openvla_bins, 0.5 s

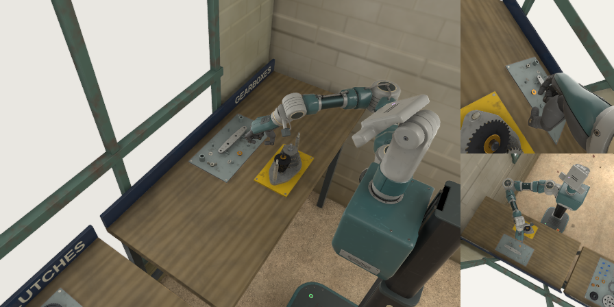R 113 -35 1370, 1 64 77, -99 -12 11, 18, tips 17 24 107, 17 69 108, 6 43 74, -10 40 66, -21 39 60. Base. Camera 1091, 0 -68 -73

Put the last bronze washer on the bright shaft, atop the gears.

78 135 182 118 136 140 48 128 128 128 128 128 128 128 128 128 128 128 128 128 128 128 128 128 128
